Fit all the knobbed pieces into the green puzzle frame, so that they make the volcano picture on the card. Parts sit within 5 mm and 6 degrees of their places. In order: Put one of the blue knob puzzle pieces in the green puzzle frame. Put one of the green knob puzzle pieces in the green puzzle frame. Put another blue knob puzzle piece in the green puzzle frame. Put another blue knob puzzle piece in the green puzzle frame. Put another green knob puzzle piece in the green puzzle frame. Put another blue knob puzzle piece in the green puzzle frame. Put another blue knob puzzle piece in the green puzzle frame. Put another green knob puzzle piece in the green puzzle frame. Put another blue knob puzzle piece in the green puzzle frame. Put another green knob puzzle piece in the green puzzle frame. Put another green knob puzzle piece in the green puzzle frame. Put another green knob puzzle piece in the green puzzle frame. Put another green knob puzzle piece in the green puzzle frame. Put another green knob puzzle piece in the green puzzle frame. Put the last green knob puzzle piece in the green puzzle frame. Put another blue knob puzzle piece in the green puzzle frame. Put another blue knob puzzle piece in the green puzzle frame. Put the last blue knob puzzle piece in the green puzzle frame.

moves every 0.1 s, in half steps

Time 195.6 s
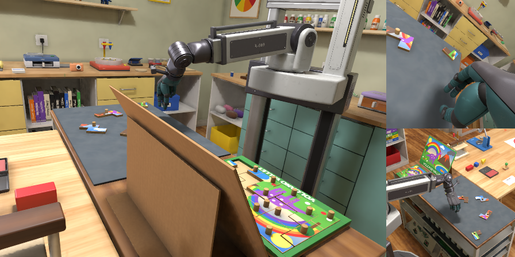C520 R472571506501600500461500592023t515529622i524567623m507567623r492531578l482532570e509516490

R443500592500502502500
R443500592500502502500
R443500590502502502500
R443500590502504502500
R443502590
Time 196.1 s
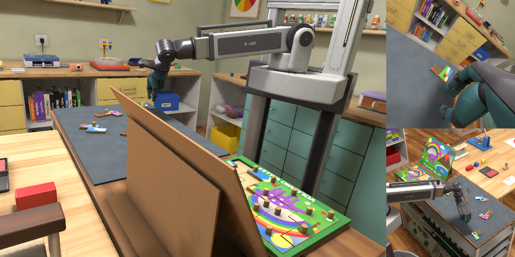C520 R458570531501600500463501593023t515529622i524567623m507567623r492531578l482532570e497516510

R445506588
R450514578502502502500
R458520565
R472524543
R484522522
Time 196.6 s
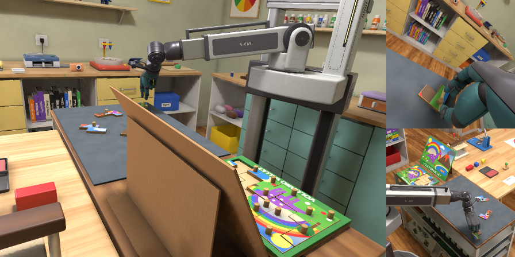C520 R448575549500600500464500593023t515529622i524567623m507567623r492531578l482532570e486519525

R493514507500500500500
hold
hold
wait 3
R498500496
hold
